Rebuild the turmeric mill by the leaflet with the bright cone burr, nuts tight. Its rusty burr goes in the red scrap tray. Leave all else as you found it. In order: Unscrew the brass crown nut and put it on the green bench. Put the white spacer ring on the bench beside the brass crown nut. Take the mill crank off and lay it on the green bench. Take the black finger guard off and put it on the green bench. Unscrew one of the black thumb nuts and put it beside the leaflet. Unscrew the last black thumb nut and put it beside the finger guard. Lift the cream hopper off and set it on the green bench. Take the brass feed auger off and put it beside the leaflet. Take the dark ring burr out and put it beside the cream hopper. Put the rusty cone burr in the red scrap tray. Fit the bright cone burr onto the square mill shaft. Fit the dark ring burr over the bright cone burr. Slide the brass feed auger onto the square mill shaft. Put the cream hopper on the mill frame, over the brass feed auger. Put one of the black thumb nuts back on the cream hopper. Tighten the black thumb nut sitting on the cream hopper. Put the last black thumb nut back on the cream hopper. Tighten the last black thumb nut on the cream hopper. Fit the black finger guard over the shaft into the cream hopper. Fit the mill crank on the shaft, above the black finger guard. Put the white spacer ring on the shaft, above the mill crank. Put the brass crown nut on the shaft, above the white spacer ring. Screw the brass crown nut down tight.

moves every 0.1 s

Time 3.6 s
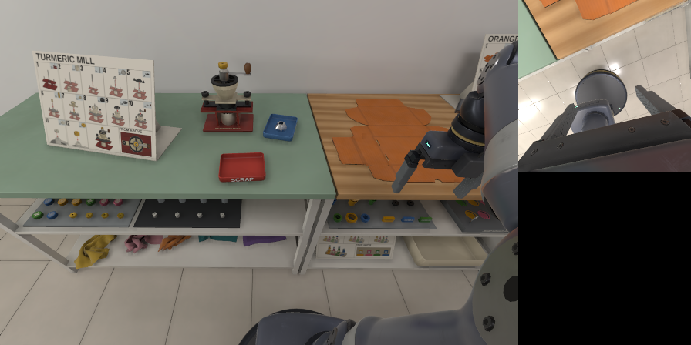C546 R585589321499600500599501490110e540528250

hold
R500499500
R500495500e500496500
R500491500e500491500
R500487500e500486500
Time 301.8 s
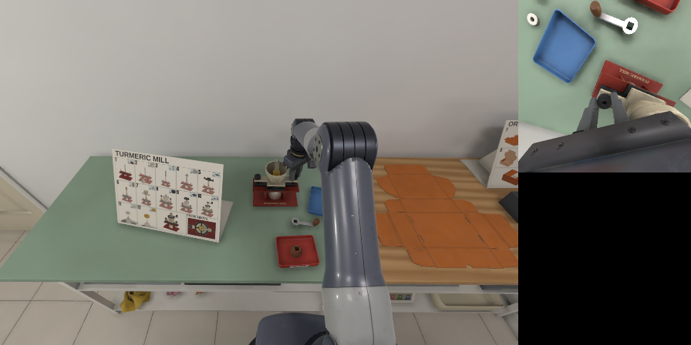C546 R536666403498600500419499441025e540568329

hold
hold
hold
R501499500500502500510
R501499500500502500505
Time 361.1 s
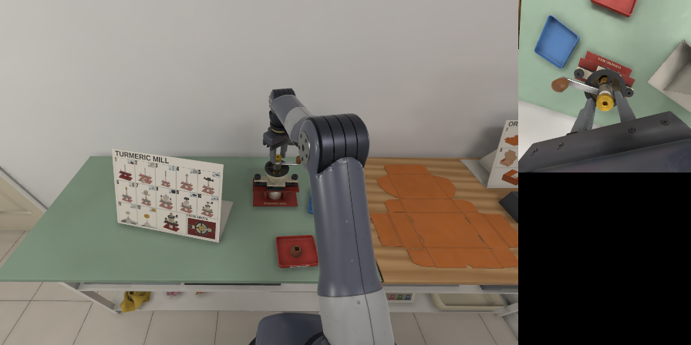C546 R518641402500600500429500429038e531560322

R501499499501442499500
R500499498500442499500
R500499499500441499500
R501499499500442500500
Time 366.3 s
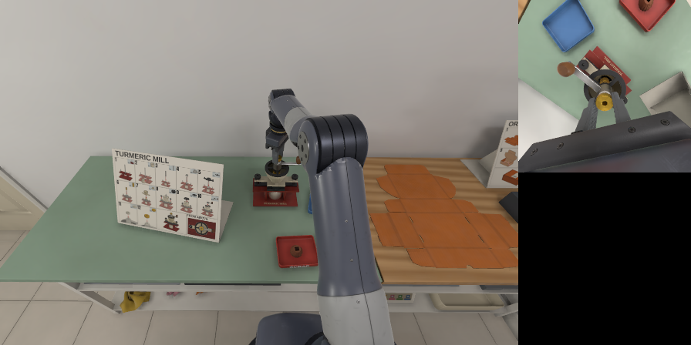C546 R517642402500600500441500420028e531561322

R501498499501554501500
R501498498501534500500
R501498498501512500500
hold
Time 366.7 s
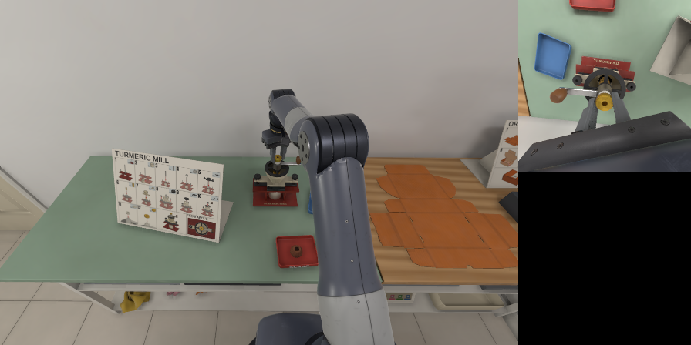C546 R517642402500600501408500460028e531560322

hold
R501498498500500500510
hold
R501499499
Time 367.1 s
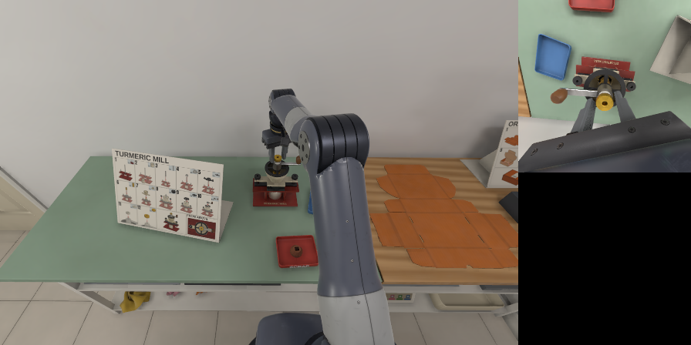C546 R517641402499600500408500461038e531560322

hold
R501500499500496500500
R501499499500477500500
R501499499500458500500
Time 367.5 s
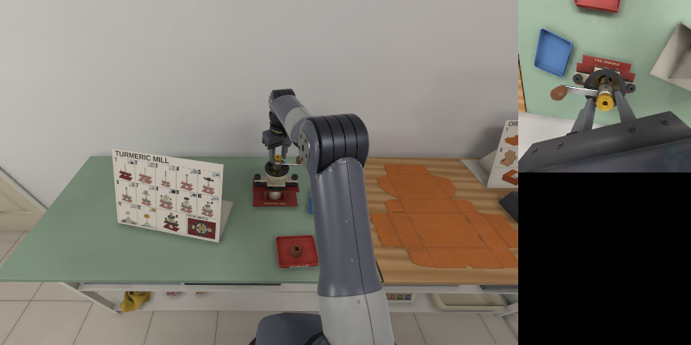C546 R517642402500600500415500447038e531560322

R501499499500450499500
R501499498501448499500
R500499498500448500500
R501499499500448500500
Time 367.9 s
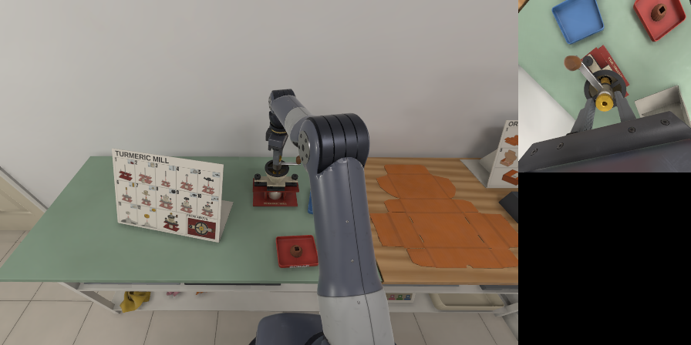C546 R517642402500600501477501403038e531560322

R501499499500448500500
R501499498500447499500
R500499499500448499500
R500499499500448500500
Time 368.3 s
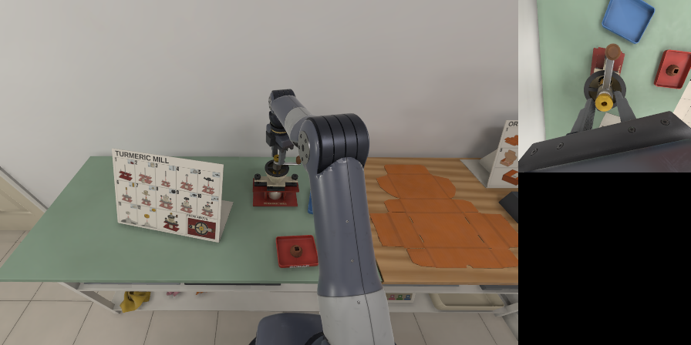C546 R517642402500600501553501415038e531560322

R501499499500447500500
R501499499500448499500
R501499499500448499500
R501499498500448500500
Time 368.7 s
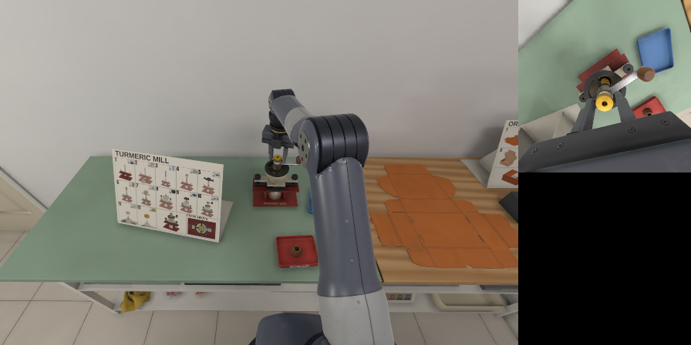C546 R517642403500600501598500479038e531560322

R501499498500447500500
R501498499500452499477
R500499499500469499500
hold
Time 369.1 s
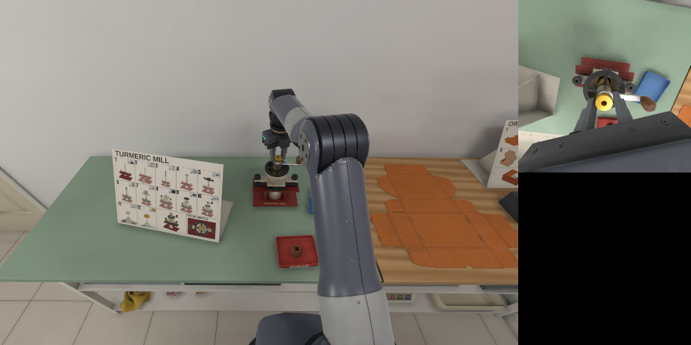C546 R518642402500600501591500541032e531560322

hold
R501499499500504500500
R501499499500523501500
R501499499500544501500
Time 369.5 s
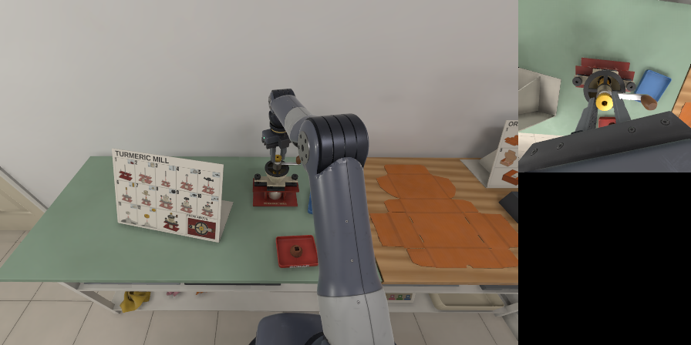C546 R517642402500600501595500531028e531560322

R501499499500552501500
R501499499500554501500
R501499499501554501500
R501499499501554501500
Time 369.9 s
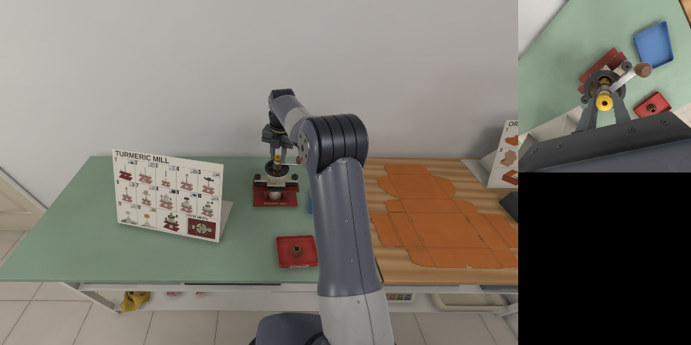C546 R517642402500600500592500461028e531560322

R501499499500554501500
R501499499501555501500
R501499499501555501500
R501499499501555501500
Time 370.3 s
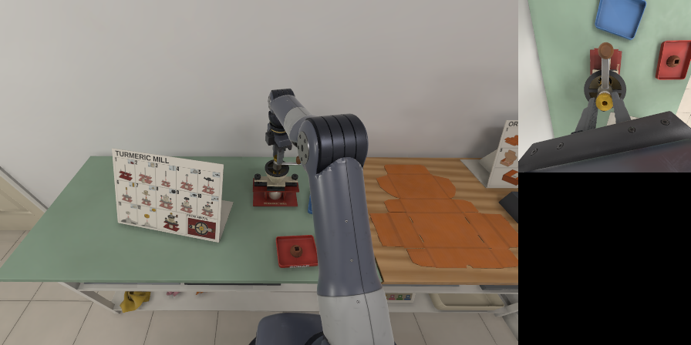C546 R517642402500600500533500406028e531561322

R501499499501555501500
R501499499501555501500
R501499499501555501500
R501499499501553501500
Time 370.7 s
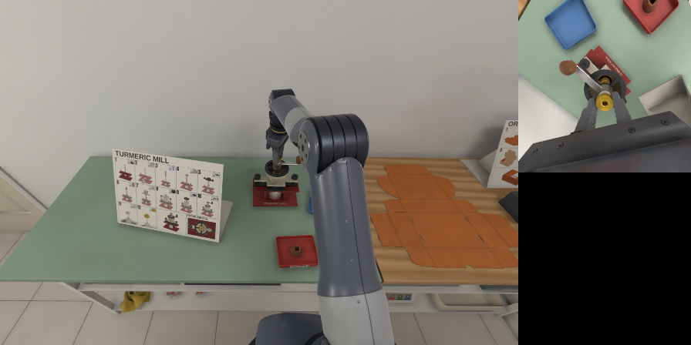C546 R517642402500600501445500416029e531560322

R501499499500534500500
R501499499500513500500
hold
hold
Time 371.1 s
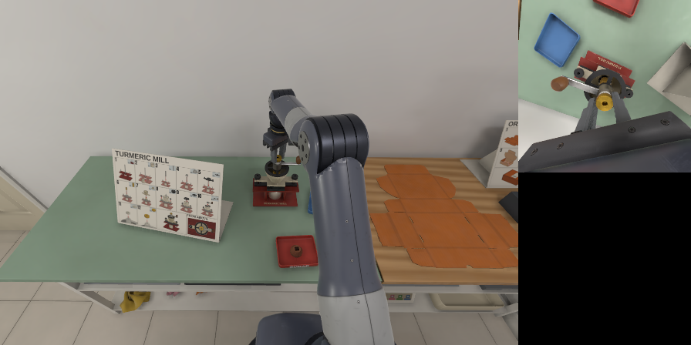C546 R517642402500600500424500435029e531560322

R501499499500501500510
R501499499500501500509
hold
hold
hold
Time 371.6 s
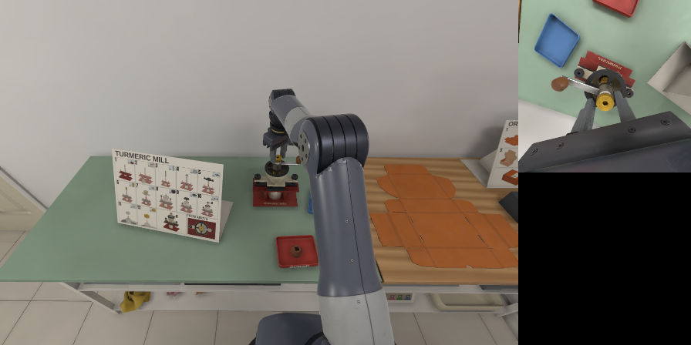C546 R518642402500600500423500436038e531560322

hold
R501490499
R501481497501498500500
R502472491501488500500
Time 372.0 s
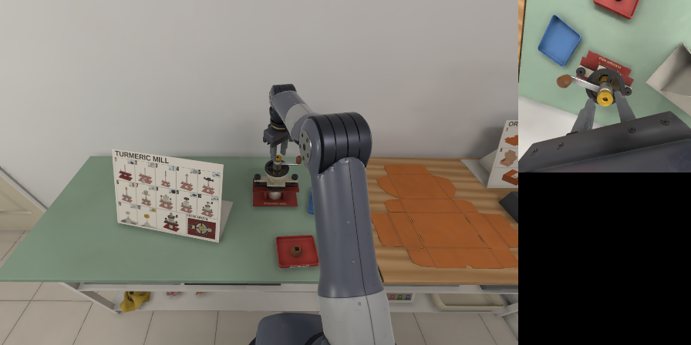C546 R518636402500600501426500433038e531559321

R503467484500476500540
R505470475499465500540
R506477466499458499538
R507483462499455499500
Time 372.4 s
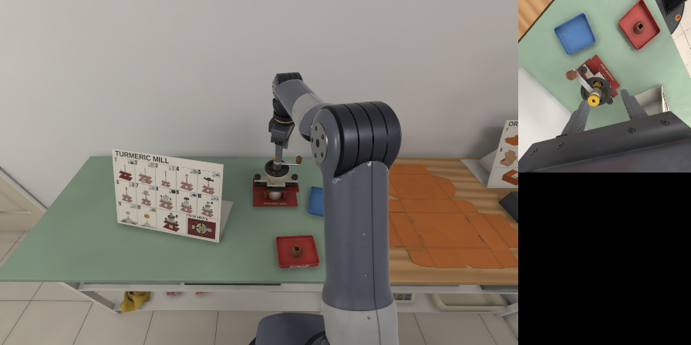C546 R520625390500600501472501404065e533549311

R507487461499455500500
R508491461499458500500
R507493463500464500500
R505494471500478500500
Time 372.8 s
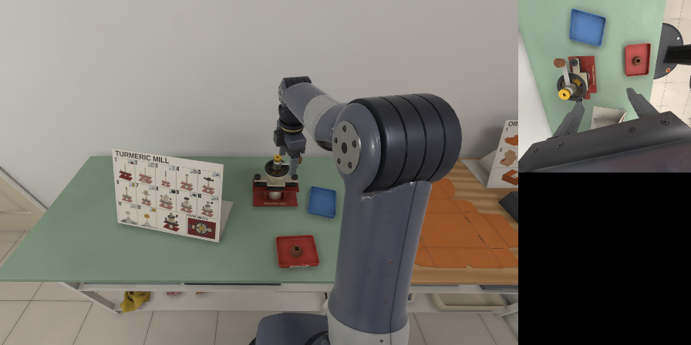C546 R522622376500600500526501403080e536539296

R504495481500491500500
R502497491
R501499497
hold
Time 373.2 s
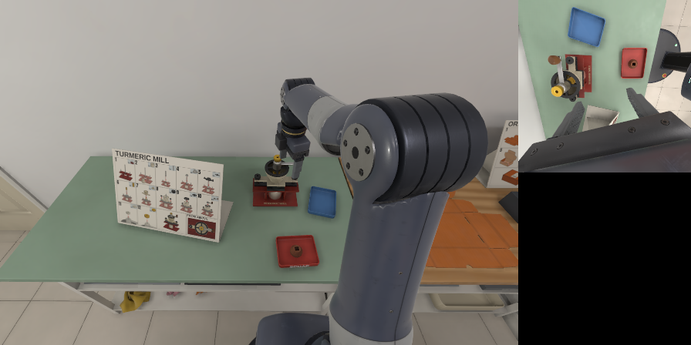C546 R523621371500600501534501406080e536536291

hold
hold
hold
hold
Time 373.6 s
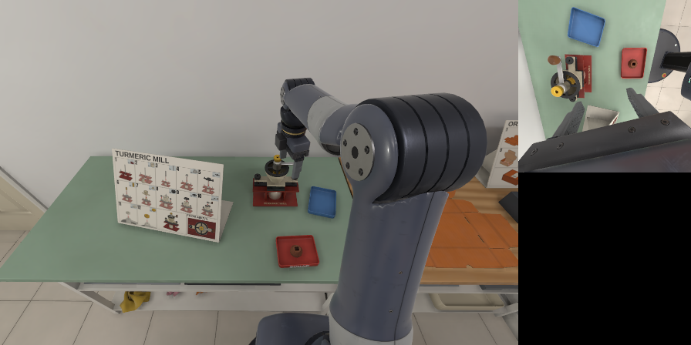C546 R523621371500600500533501406080e536537291

hold
hold
hold
hold
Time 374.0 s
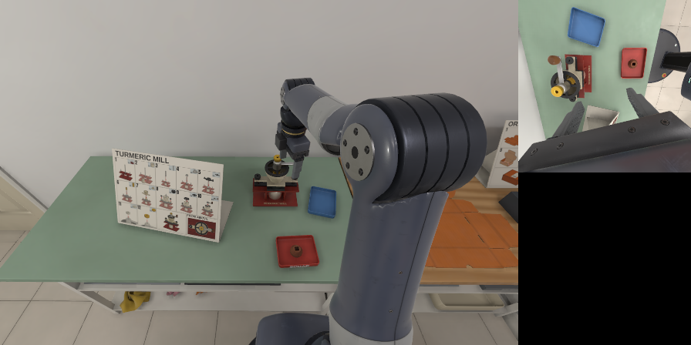C546 R523621371500600500533500406080e536537291

done
